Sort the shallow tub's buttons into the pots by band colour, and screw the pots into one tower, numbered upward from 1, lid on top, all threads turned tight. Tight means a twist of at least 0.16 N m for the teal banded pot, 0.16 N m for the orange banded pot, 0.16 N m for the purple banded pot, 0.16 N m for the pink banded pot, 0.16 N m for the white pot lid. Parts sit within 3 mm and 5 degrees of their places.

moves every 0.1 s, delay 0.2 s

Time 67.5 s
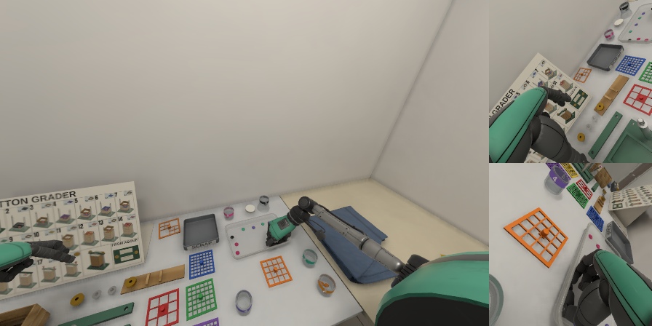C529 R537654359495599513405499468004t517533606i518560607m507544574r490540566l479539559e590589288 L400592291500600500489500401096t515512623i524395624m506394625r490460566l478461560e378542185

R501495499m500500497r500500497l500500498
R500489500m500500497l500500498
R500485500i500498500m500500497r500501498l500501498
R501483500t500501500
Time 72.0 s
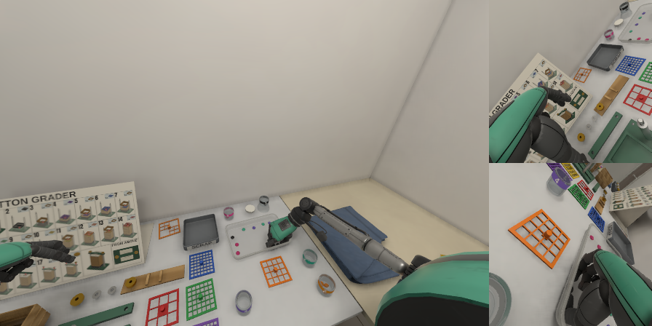C529 R537654358495599513405500468011t517528606i518565607m506543574r490540566l478539559e591588288 L400592291500600500489500401096t515512623i524395624m506394625r490460566l478461560e378542185

Rt500504500i500496501
Rt500504500
Rt500504500i500496501
Ri500496501
R502503500i500496501
Rt500498500i500500501
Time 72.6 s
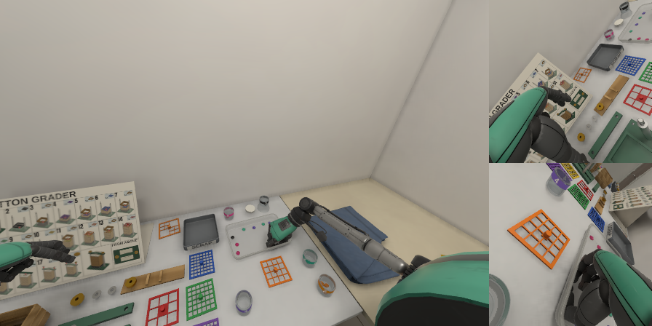C529 R537654357495599513405500468005t517532606i518562607m506543574r490540566l478539559e591588288 L400592291500600500489500401096t515512623i524395624m506394625r490460566l478461560e378542185

Rt500500499i500499499m500500498r500500498l501500499
Rt501501499m500500497r500500497l501500497
R501500499i500497500
R501496499m500500497r500500497
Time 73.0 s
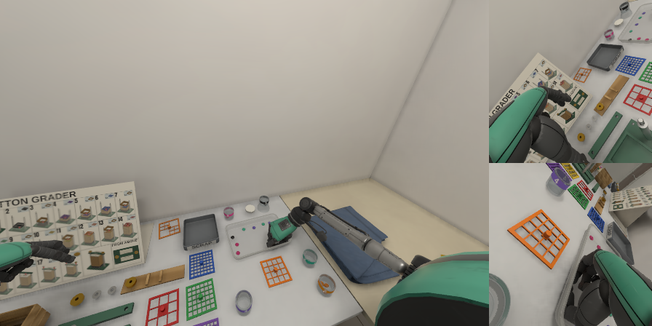C529 R537654358495599513405499468005t517532606i518560607m506543574r490540566l479539559e591588288 L400592291500600500489500401096t515512623i524395624m506394625r490460566l478461560e378542185

R501490500t500501500m500500497r500500497l500501498
R500486500t500502499m500500497
R500484500t500503499i500498499r500501498l500501498
R500485500m500501498
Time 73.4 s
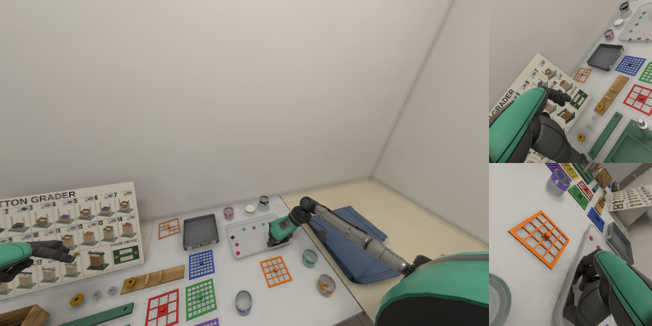C529 R538652357495599513405500468003t518533606i518558607m506543570r490540562l479539556e592587287 L400592291500600500489500401096t515512623i524395624m506394625r490460566l478461560e378542184

R500490500
R500496500r499501499
hold
hold
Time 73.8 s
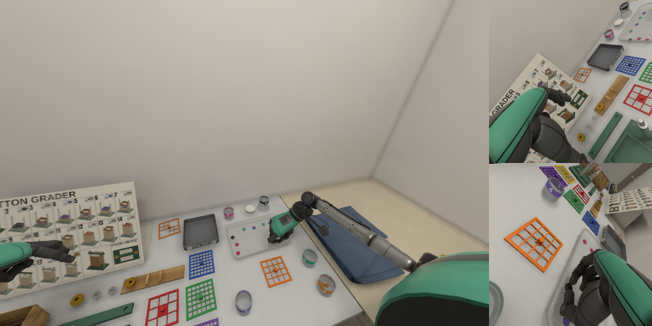C529 R538647357496599513405500468003t518534606i518559608m506544567r491541560l479540554e594586287 L400592291500600500489500401096t515512623i524395624m506394625r490460566l478461560e378542185

R499497504500503500500
R498493511500506500500
R496490523500514500500
R493488536500522500500
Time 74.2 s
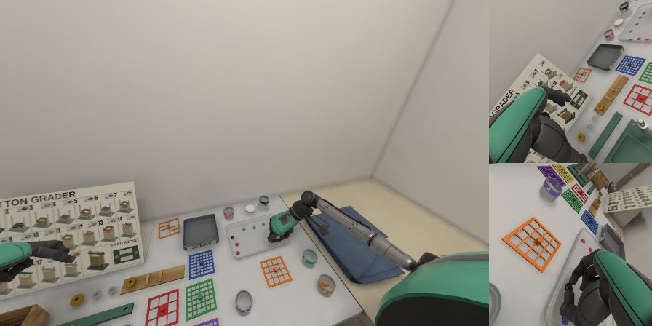C529 R537646358496599513404500471003t518534606i518559608m506544567r490541560l479540554e594586287 L400592291500600500489500401096t515512623i524395624m506394625r490460566l478461560e378542184

R491486550500530500500
R489485560500536499500
R488486565500539499500
R488487566501540500500
